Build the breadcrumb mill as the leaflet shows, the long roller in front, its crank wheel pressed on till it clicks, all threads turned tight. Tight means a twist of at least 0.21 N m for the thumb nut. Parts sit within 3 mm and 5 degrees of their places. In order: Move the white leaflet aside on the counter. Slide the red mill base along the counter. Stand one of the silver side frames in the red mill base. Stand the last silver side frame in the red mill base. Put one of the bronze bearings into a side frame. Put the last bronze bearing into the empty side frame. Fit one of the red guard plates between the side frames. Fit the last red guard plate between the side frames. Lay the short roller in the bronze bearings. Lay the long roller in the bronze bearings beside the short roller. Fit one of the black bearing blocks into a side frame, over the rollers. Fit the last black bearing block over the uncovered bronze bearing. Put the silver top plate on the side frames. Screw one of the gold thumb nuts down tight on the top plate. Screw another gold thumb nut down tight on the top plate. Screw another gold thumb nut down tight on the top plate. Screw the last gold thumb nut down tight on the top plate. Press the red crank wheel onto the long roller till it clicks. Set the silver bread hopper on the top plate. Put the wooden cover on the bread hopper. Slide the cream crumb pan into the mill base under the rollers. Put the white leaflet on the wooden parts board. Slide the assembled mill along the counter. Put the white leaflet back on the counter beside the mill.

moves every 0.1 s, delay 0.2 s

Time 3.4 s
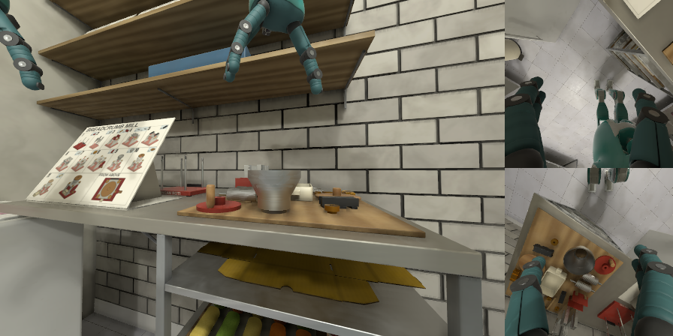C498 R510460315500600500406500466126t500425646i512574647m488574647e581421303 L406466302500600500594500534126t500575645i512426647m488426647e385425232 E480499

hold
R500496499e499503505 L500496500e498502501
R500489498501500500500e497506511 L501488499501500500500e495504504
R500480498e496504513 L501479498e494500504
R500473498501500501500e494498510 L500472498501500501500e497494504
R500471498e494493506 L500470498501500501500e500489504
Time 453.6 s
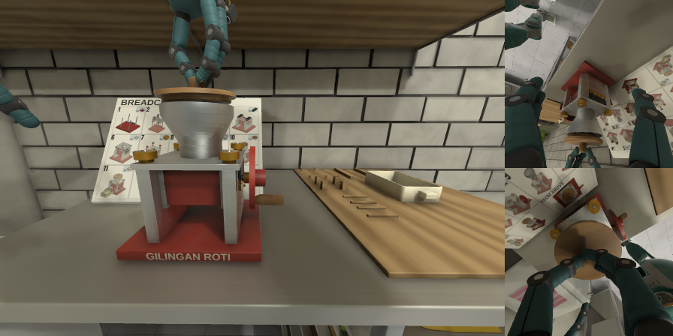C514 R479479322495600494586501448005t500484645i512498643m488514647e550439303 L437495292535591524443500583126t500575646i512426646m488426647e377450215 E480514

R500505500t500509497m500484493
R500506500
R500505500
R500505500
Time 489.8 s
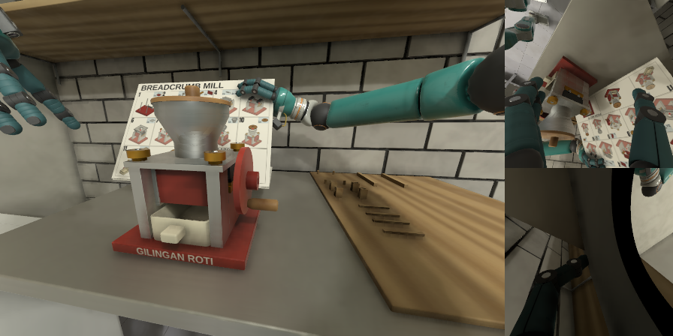C514 R497468378405471510507446416000t500493644i512505645m488508647e585481306 L426496315537590521450501587126t500575646i512426646m488426647e384454232 E480514

R532486499
R528492498
R521496498
R515497498
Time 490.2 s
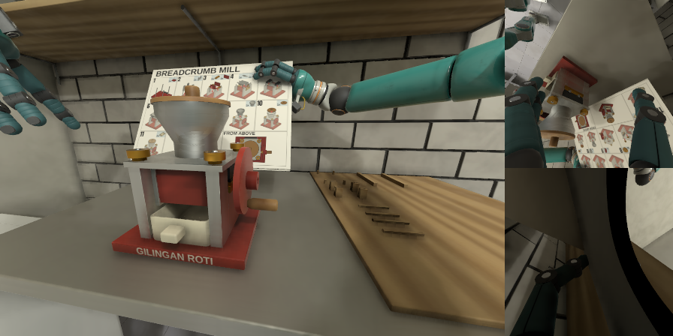C514 R510463378405471511507446416000t500493644i512505645m488508647e594477303 L426496315537590521450501587126t500575646i512426646m488426647e384454232 E480514

R508498499
Rm500473483
hold
hold
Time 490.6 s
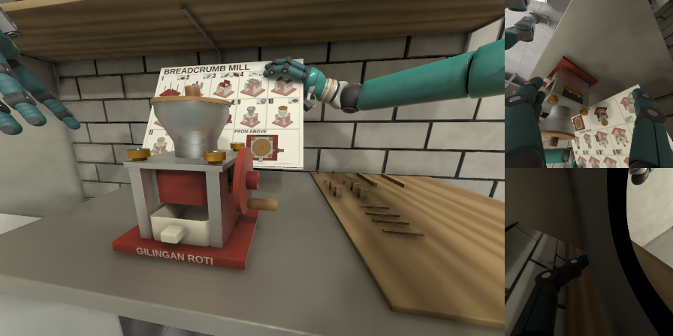C514 R513463377405471511507446416000t500493644i512505645m488508647e596476302 L426496315537590521450501587126t500575646i512426646m488426647e384454232 E480514

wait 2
Re498509500
R499499500t500528482m500472482e498516499
Re498518499
Re497518500
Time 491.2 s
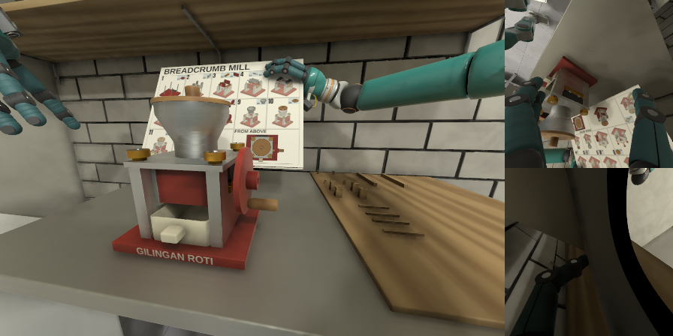C514 R513463377405471511507446416000t500493644i512505645m488508647e596479302 L426496315537590521450500587126t500575646i512426646m488426647e384454232 E480514

Re496517499
R499499499e495517499
Re494517499
Re493518500
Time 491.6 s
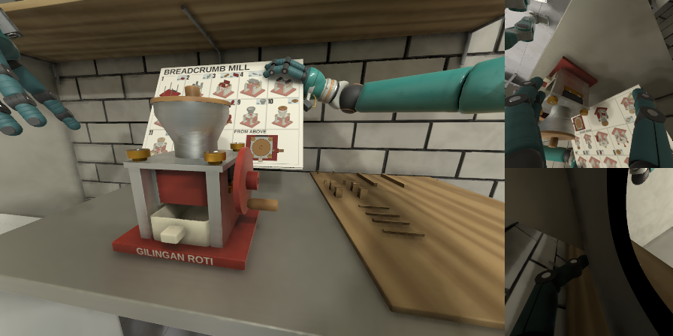C514 R513463377405471511507446416000t500493644i512505645m488508647e594486302 L426496315537590521450501587126t500575646i512426646m488426647e384454232 E480514

Re492517500
Re491517500
Ri500480490m500471481e490516500
R503499499e493514499
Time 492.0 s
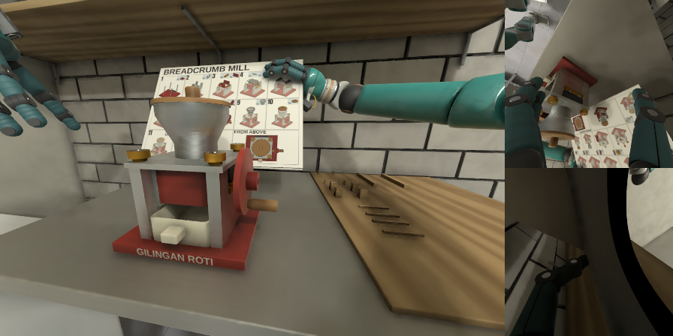C514 R513463377405471511507446416000t500493644i512505645m488508647e592493301 L426496315537590521450501587126t500575646i512426646m488426647e384454232 E480514

R511499497e502509497
R521500495e512505494
R531499493e519503491
R538500492499500502500e523502489
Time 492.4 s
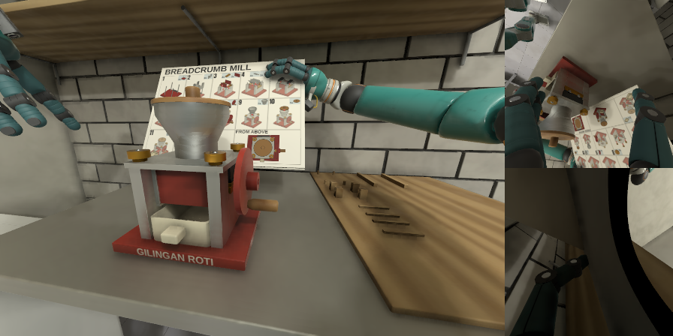C514 R517463376405471511507446416000t500493644i512505645m488508647e593497300 L426496315537590521450501587126t500575646i512426646m488426647e384454232 E480514

R545500490e527501487
R551500489e528501485
R554500489e527500484
R554499489e524497484
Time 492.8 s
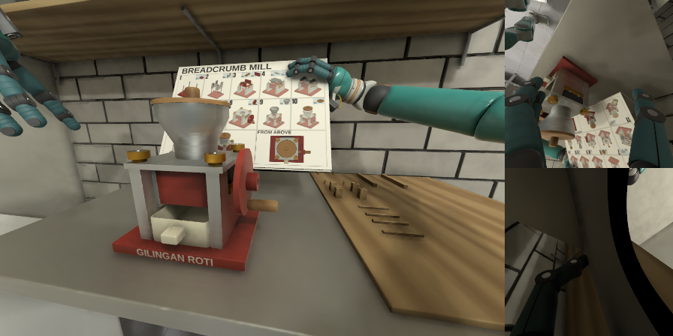C514 R536463372405470511507445417000t500493644i512505645m488508647e604497294 L426497315538590521450501587126t500575646i512426646m488426647e384455232 E480514

R554499488500500502500e522496485
R555500488e520495486
R555501489499500502500m500470480e517495488
R554500489e514494490
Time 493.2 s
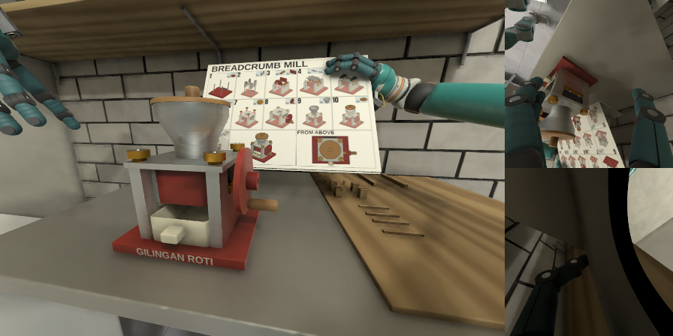C514 R559463367405470511507446416000t500493644i512505646m488508647e615495287 L426496315537590521450501587126t500575646i512426646m488426647e384454232 E480514

R554499488e511493493
R554500487
R553500484
R550499479500500502500
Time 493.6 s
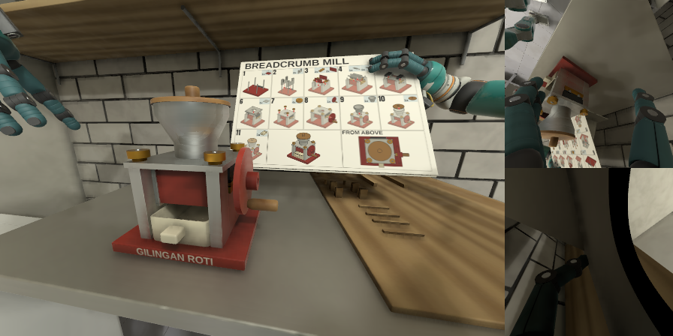C514 R583463362405470512507445417000t500493644i512505646m488508647e620491283 L426496315537590521450501587126t500575646i512426646m488426647e384454232 E480514

R546499471
R540500464499500502500
R531498459t500528483i500481491m500470479e526508462
R524498455e524514457
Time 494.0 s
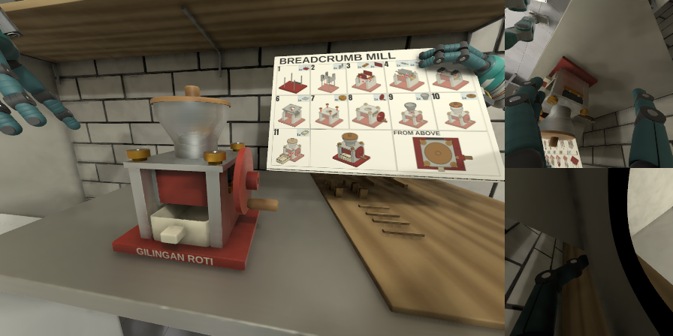C514 R601463352406469512507445417000t500493644i512505645m488508647e628488274 L426496315537590521450501587126t500575646i512426646m488426647e384454232 E480514

R520498451500500502500e523515451
R518499448500500503500e522512448
R516505448e517513449
R514513453e511514455
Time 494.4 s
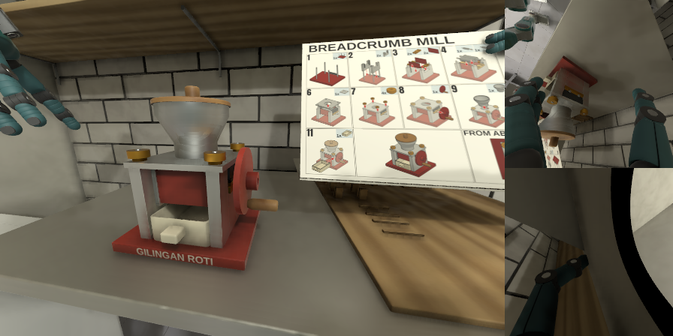C514 R611463329406469512507445417000t500493644i512505646m488508647e638493253 L426496315537590521450501587126t500575646i512426646m488426647e384454232 E480514

R510521465
R505529479
R501529490
R500524496
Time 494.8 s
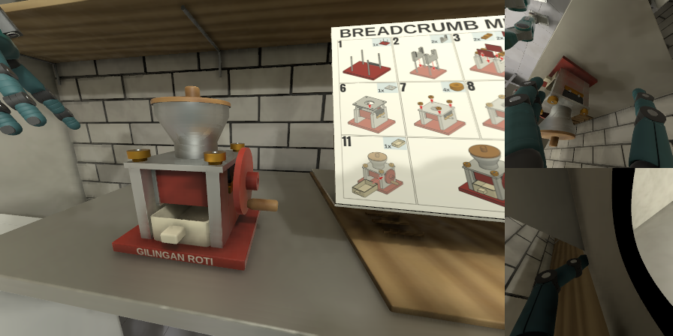C514 R615470315406469512508445417000t500493644i512505646m488508647e641499238 L426496315537590521450501587126t500575646i512426646m488426647e384454232 E480514

R500519499
R500517499
R499515500t500527483m500469478
R499511500
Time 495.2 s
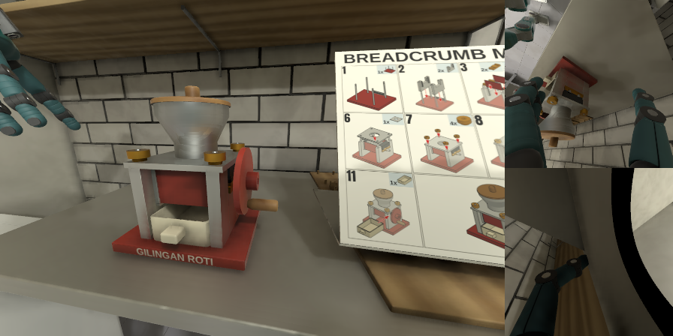C514 R615481313406468512508445417000t500493644i512505646m488508647e640503237 L426496315537590521450501587126t500575646i512426646m488426647e384454232 E480514

R499506500
hold
hold
hold
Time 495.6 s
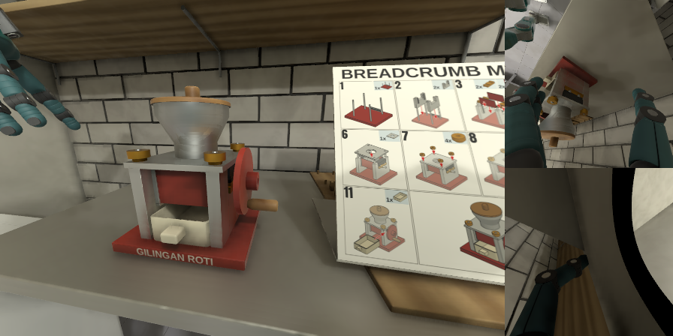C514 R615483313406468512508445417000t500493644i512505646m488508647e640505238 L426496315537590521450501587126t500575646i512426646m488426647e384454232 E480514

R500501501 L499500500
R497501503 L497500499 B499499498
R493501505499499502500 L493499499500499500500 B497498496
R490501507499498502500 L490499498500498500500 B496496493
R487501509 L487499497500498500500 B495495491
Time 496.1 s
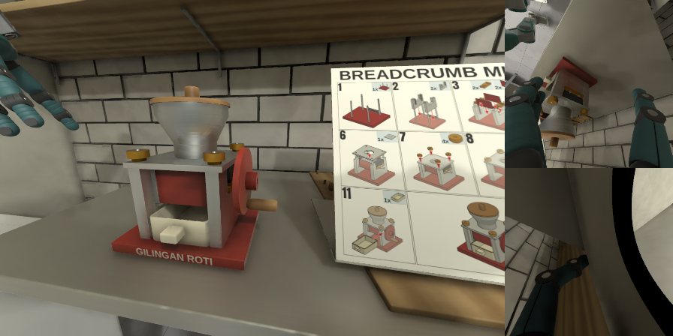C514 R613483314406468511509444417000t500493644i512505646m488508647e639505239 L424496315537590521449501586126t500575646i512426646m488426647e383454231 E480514

R484501511500498501500 L485500496500498500500 B494494490
R481501513500497501500 L482500495500498500500 B493494488
R478501515499497501500 L479499494500497500500 B493493486
R475501516499497502500 L477499494500497500500 B492491484
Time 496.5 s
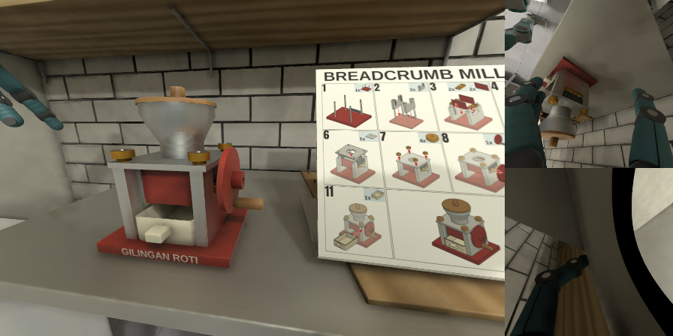C514 R606483319405469508512445417000t500493644i512505646m488508647e637506244 L416496313537590522446501584126t500575646i512426646m488426647e381455227 E480514

R472501518500496502500 L474500494500496500500 B491490483
R471501519500496501500t500527484i500482491m500468477 L474500493500496500500 B490490482
R469501519499496501500 L472500491500496500500 B489490481
R467501519499496501500 L470500491500496501500 B488489480
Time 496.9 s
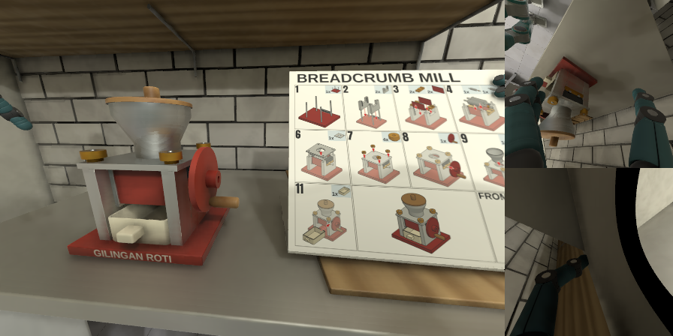C514 R594483327405469503516445418000t500493644i512505646m488508647e634507252 L405496310536590525442501581126t500575646i512426646m488426647e378455222 E480514

R465501519499495501500 L469500490500496501500 B488489479
R464501519499495501500 L470500489500496500500 B488489478
R463501518500495501500 L469500489500495500500 B488488478
R463501517500495501500 L468500488500495500500 B488488479
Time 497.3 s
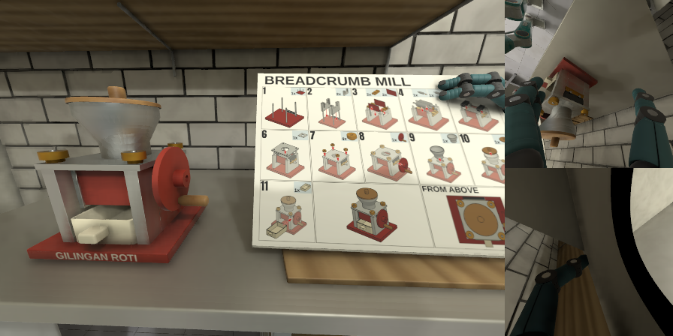C514 R582484334405468497521444420000t500493644i512505646m488508647e629509261 L394496307534590526438501578126t500575646i512426646m488426647e376455217 E480514

R464501517499495501500 L470500488500495500500 B489489479
R463501516499496501500 L471500487500496500500 B489489479
R463501515499496501500 L471500488500496500500 B489489480
R466501514499496501500 L472500488500496500500 B489489481
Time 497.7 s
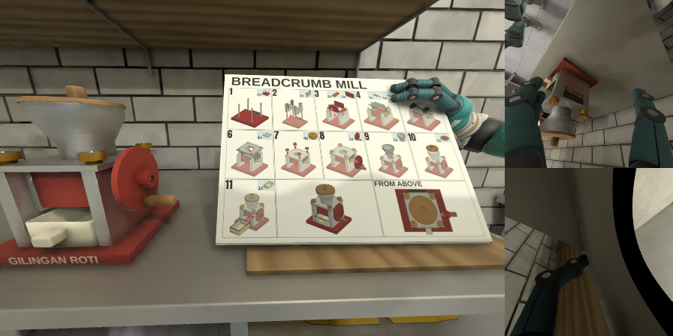C514 R566484341406468491526445421000t500493644i512505646m488508647e622510271 L381496302532590529432501574126t500575646i512426646m488426647e374456212 E480514

R468501513499496501500 L475500488500496500500 B490490482
R470501512499496501500 L477500488500497500500 B490491482
R472501510500497501500 L479500489500497500500 B491492484
R475501508500497501500m500467476 L481500490500497501500 B492492486
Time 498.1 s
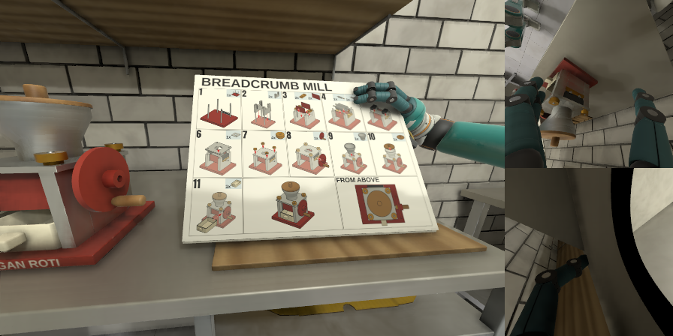C514 R552484346406468486531444423000t500493644i512505646m488508647e613511280 L369496297531590531428501570126t500575646i512426646m488426647e373456208 E480514

R478501507499497501500 L483500491500497501500 B493493488
R481501506 L485500493500498500500 B494494489
R485501505499499501500 L488500494500498500500 B496495491
R488501504499498501500 L491500495 B497496493
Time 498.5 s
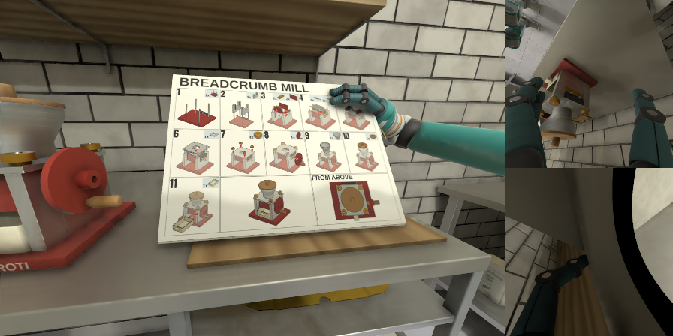C514 R543484349407468482533445424000t500493644i512505646m488508647e606511286 L362496293529590532426500567126t500575646i512426646m488426647e373456206 E480514

R492501503 L494500497 B497498496
L497500499 B498499498
L499500499
hold
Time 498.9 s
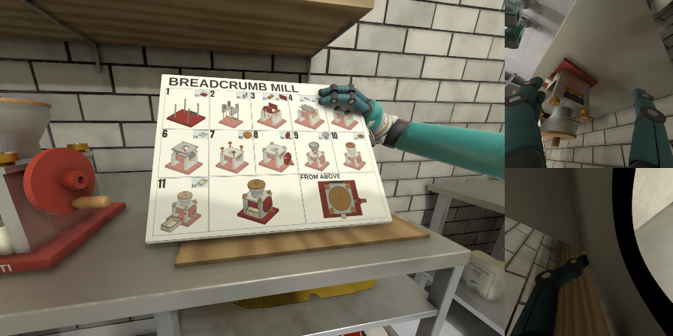C514 R539484350407468481535445424000t500493644i512505646m488508647e604511288 L359496291529590532425500566126t500575646i512426646m488426647e373456205 E480514

hold
hold
R500500500t500526485m500467475 E502500
E518500
E548500
